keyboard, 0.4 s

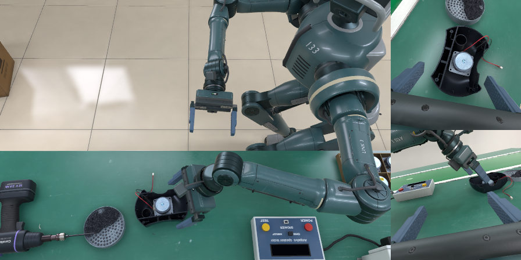R 61 741 445, -7 13 -99, -100 -5 6, 110. L -37 770 234, -56 82 -12, -22 -1 97, 110. Camera 837, 1 86 51, 100 -1 0

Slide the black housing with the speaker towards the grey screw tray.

L> d2 r64
